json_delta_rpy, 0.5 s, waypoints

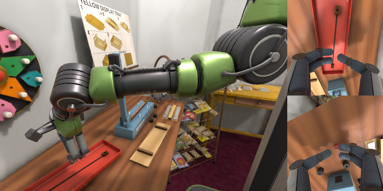R 506 -240 25, 0 0 -100, -96 27 0, 15, tips 0 -17 130, 12 15 131, -12 15 131. L 589 389 78, 7 -2 -100, 93 -35 7, 9, tips 0 14 129, 12 -13 131, -12 -13 131. Base. Camera 296 620 382, 31 -88 -35, -94 -34 2

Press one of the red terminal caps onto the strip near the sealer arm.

{"right": {"position": {"x": -0.5, "y": 0.0, "z": -19.0}, "grip": 0.15, "thumb": {"thumb_x": 0.0, "thumb_y": -2.4, "thumb_z": 0.0}, "index": {"index_x": 0.0, "index_y": 2.6, "index_z": 0.0}, "middle": {"middle_x": 0.0, "middle_y": 2.5, "middle_z": 0.0}}, "left": {"position": {"x": 0.0, "y": 0.1, "z": -0.1}, "thumb": {"thumb_x": 0.0, "thumb_y": 0.6, "thumb_z": -0.2}, "index": {"index_x": 0.0, "index_y": 0.5, "index_z": -0.6}, "middle": {"middle_x": 0.0, "middle_y": 0.5, "middle_z": -0.6}}}
